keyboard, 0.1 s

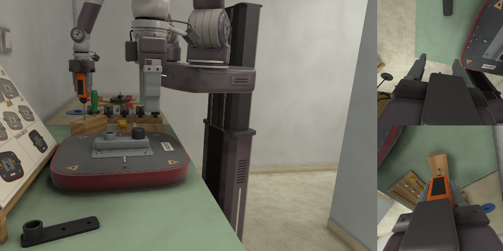R -448 147 1213, 0 100 2, -98 -1 21, 46. L -75 87 555, 0 100 0, -27 0 96, 68. Base. Camera 1156, 1 23 97, 100 -4 0

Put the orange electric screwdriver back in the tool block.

R> f4 x10
